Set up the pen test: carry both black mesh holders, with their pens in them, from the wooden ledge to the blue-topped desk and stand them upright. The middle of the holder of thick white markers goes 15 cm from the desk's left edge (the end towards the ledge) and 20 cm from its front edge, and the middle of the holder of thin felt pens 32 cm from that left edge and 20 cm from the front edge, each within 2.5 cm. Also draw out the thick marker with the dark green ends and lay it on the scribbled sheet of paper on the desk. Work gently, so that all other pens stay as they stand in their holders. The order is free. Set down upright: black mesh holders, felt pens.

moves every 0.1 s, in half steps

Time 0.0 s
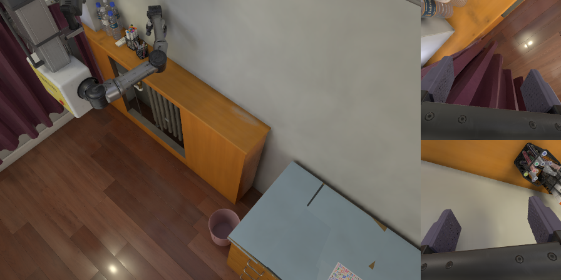C558 R419854668491599513402489519094e431829583 L290846697520596518498519402094e206827668

hold
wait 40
B500495499
B500482497
B500465495
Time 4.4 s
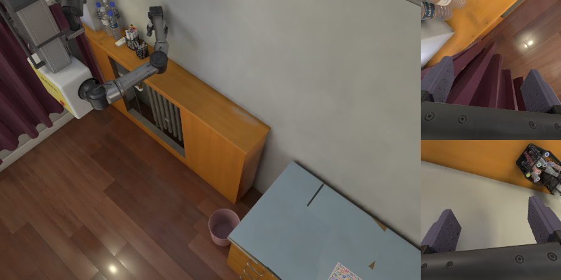C558 R422854665491599514403489519094e433829581 L294846695520596518497519402094e209827666

B501453493
B501450493
B501456494
B501469496
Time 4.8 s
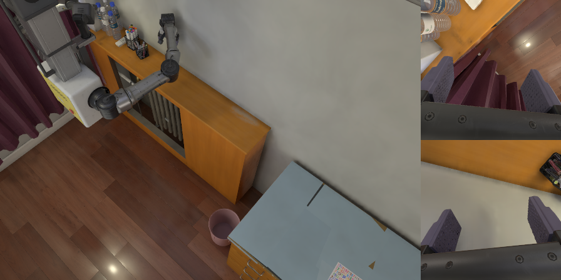C558 R439854650492599513403489521094e448829566 L311846683521596518496519402094e226827655

B500486498
hold
hold
hold
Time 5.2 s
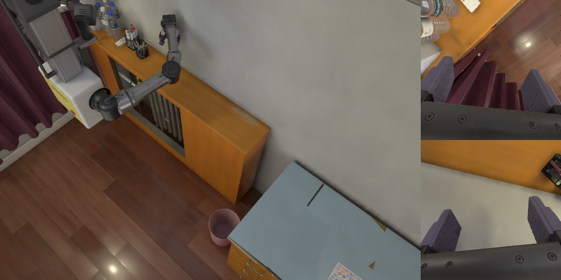C558 R441854648491599514403489521094e451829563 L313846681520596518495519402094e229827653

hold
hold
hold
hold
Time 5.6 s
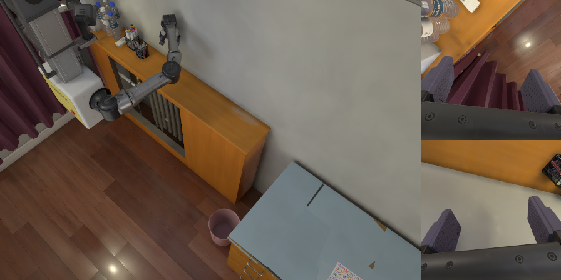C558 R441854648492599514403489521094e451829563 L313846681521596518495519402094e229827653

hold
hold
hold
hold
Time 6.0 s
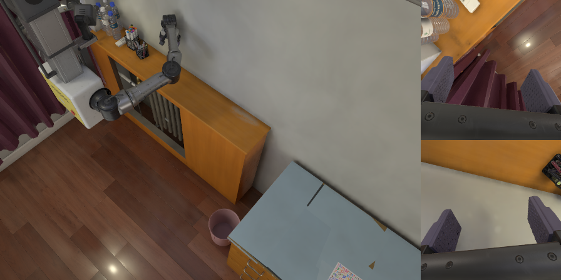C558 R441854648492599514403489521094e451829563 L313846681521596518495519402094e229827653

hold
hold
hold
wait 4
Le496486496
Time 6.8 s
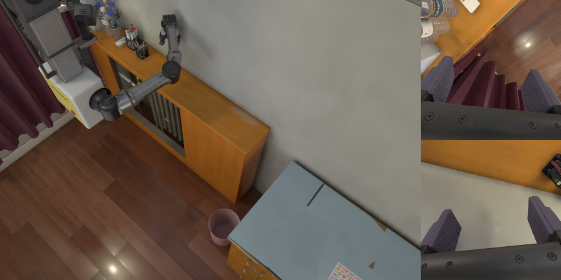C558 R441854648492599513403489521094e451829563 L313846681521596518495519402094e229827653

hold
R497500500500502500500 Le496476493
R494502500497506500500 L501502501499498499500
R486506500494512500500 L503506503498498496500
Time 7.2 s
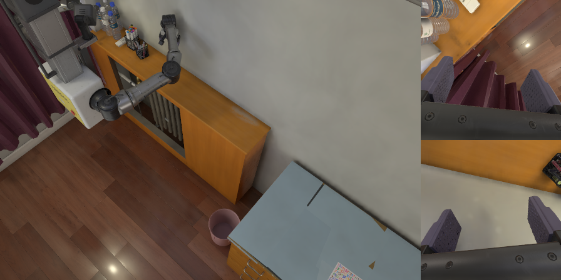C558 R440854648492599512404489525094e451829563 L314846681521596517496519402094e228823652

R476512502490522502500 L509512503497496494500
R469514504487530502500 L511514503497494492500
R466516507486534503500 L514518505495492487500
R466516507486534503500 L519522507495492485500
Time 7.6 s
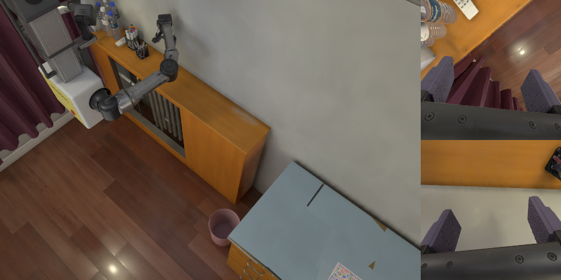C558 R435857649492600506410490543094e448829567 L316849682526595516501516401094e229830653

R466516507486534503500 L520522508495490485500e509548505
R465516508487534505500 L520524508497490483500e509548503
R465516508487536507500 L520524508497490483500e506554500
R466516509487536507500 L523524508497490483500
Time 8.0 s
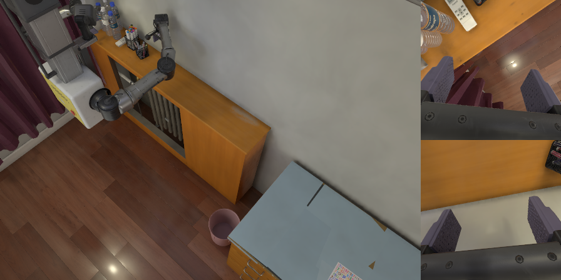C558 R427861650489599499424493565094e443831572 L320854683537592515509513401094e230841654

R468514511489534509500 L521524509497490483500
R469516512489534509500 L520526511498488482500
R469516512490534510500 L520524508500488483500
R468514514490534510500 L520522508500490483500
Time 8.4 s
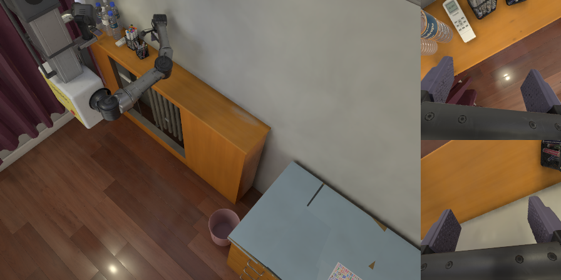C558 R420864653481598494447495584094e439833576 L325860685547586518520509402094e232851653

R469514515492536512500 L519522509500490483500
R469514515493536513500 L520524511501488484500
R472516515493534513500 L521522509502488483500
R469516518493534513500 L520524508502488483500
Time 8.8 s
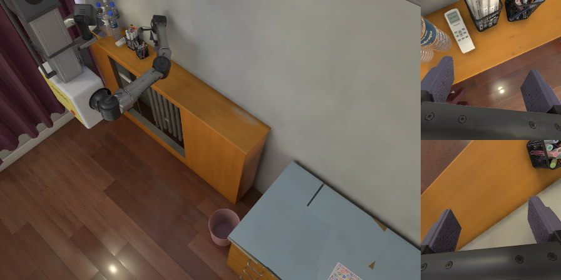C558 R413867656471595495470496595094e435836578 L329865688556580523529507405094e234861651

R471514519495534514500 L519522509502488483500
R471514519498536514500 L519522509502488483500
R472514518498536514500 L520522511504488484500
R472514520498534514500 L519524509504490484500
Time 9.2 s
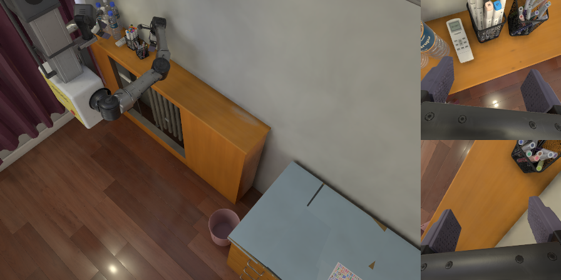C558 R408870660461592500493497600094e433840579 L333869689562573529537505407094e236870648

R474516522500534514500 L519522509504490484500
R474514522500534514500 L519522509504488484500
R475514520500536514500 L519522509507488484500
R474514522502536513500 L519522509507488484500
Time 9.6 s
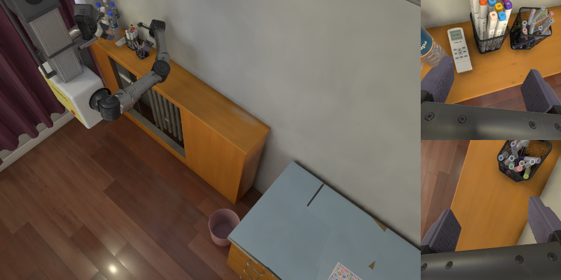C558 R402873665453587512522498597094e432845579 L337874692568563537546503411094e238879644

R475514523503534514500 L517522511505488486500
R477514525505534515500 L517522511505488486500
R477514525506534514500 L517522511508488486500e526554472
R477514525506534511500 L519522509508488486500e536564465
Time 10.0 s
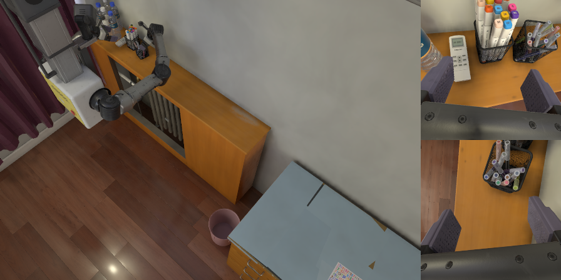C558 R397876670449582526543499590094e433850578 L341878694570555545553502415094e243889639

R478514523506536511500 L519522509508488486500
R478514523507536513500 L517520511508488486500
R477514525509534511500 L517522511508488486500
R477514525509534511500 L516520510507488487500
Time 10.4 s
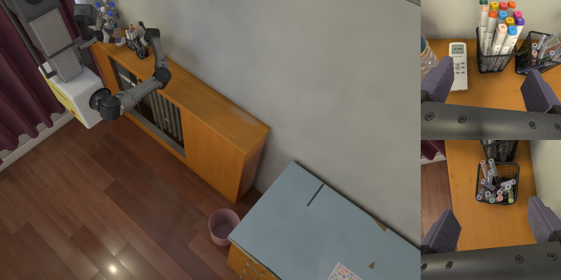C558 R392879675452576544567499574094e433855576 L345883696571543555561501421094e250900632

R481512523509534511500 L512516508507490490500
R485512522509532508500e494526494 L509512505505492491500
R486510517507524507500 L506508503
R490506510506514506500 L504504501503498497500
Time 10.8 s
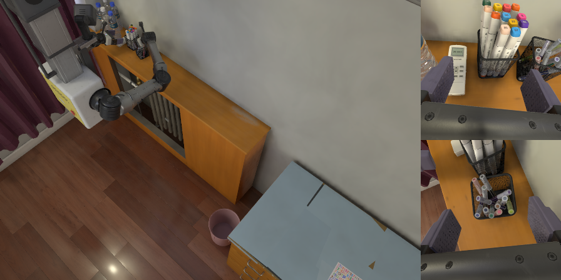C558 R388881679458570558581500559094e431860575 L347886697571538560565500424094e254905628

R496502504
L501502501
hold
hold
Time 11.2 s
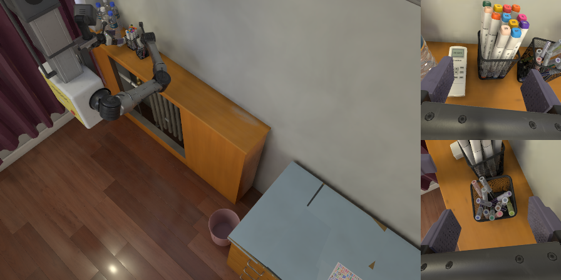C558 R388882680458569559582500558094e431861575 L347886698571537560565500424094e255906627

R499510504
R497524506500500497500
R493542510
R489554514
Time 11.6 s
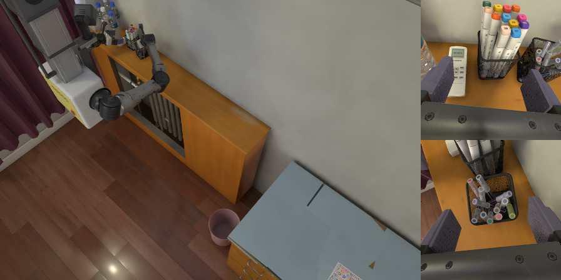C558 R387888681459570559582500558094e429863576 L347886698571537560565500424094e255905627

R489554517500498500500
R490546516
R492534512
R495528509
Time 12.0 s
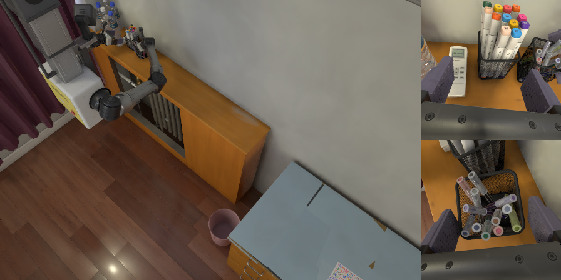C558 R385897684458570558581500559094e424866578 L347886698570537560565500424094e255905628

R495520509
R496516507
R497508503
hold
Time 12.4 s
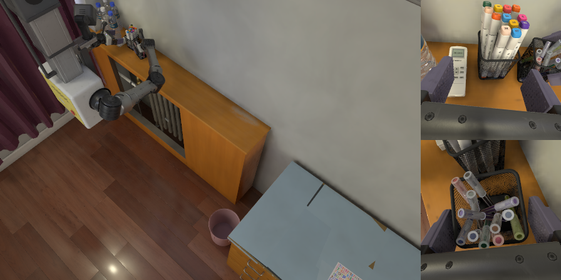C558 R384900685458570558581499559094e422868579 L347886698571537560565500424094e255905628

hold
R500500500
hold
hold
R500500500500500500479
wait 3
